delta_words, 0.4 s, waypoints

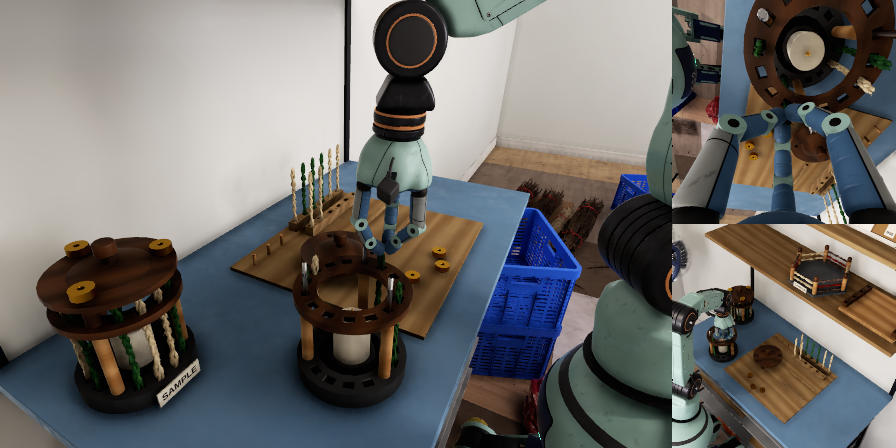R 67 277 470, -3 100 1, -75 -3 67, 2, tips 0 -6 145, 10 4 146, -10 4 146. Base. Camera 1258, 0 47 88, 100 0 0

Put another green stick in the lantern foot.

R down 11 close 2t500501499i492498496m508498496 B500500500
